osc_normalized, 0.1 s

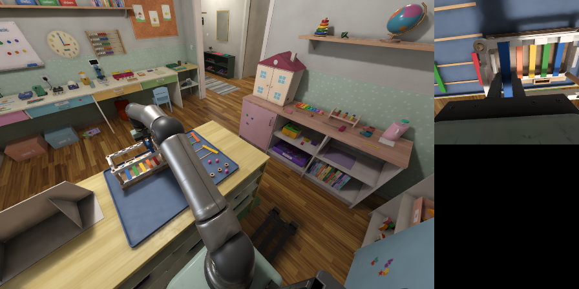R 724 -37 160, 0 0 -100, 4 100 0, 18. Base. Camera -5 94 732, 55 -50 -67, -67 -74 0

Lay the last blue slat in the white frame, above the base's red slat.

[-0.001, -0.001, 0.008, 0.000, 0.000, 0.000, 1.00, 0.000, 0.000, 0.000]
